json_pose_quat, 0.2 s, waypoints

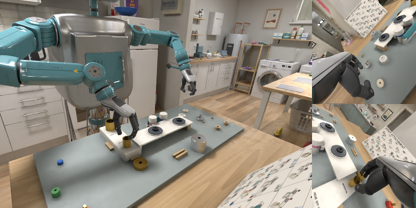R 473 -139 105, 4 -1 -100, 94 34 4, 33, tips 15 23 125, 24 71 126, 6 70 126. L 397 341 122, 1 -1 -100, -96 26 -1, 26, tips 16 -19 106, 16 -75 108, 6 -44 74. Base. Camera 898 -439 436, -63 67 -39, 71 70 5
{"right": {"position": [0.473, -0.139, 0.105], "rotation": [0.020, 0.573, 0.819, 0.010], "gripper": 0.033, "thumb": [0.015, 0.023, 0.125], "index": [0.024, 0.071, 0.126], "middle": [0.006, 0.070, 0.126]}, "left": {"position": [0.397, 0.341, 0.122], "rotation": [0.003, -0.607, 0.794, -0.006], "gripper": 0.026, "thumb": [0.016, -0.019, 0.106], "index": [0.016, -0.075, 0.108], "middle": [0.006, -0.044, 0.074]}, "base": [0.000, 0.000, 0.000]}

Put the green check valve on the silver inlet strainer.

{"right": {"position": [0.475, -0.161, 0.114], "rotation": [0.020, 0.579, 0.815, 0.010], "thumb": [0.016, 0.022, 0.125], "middle": [0.006, 0.071, 0.126]}, "left": {"middle": [0.006, -0.044, 0.073]}}
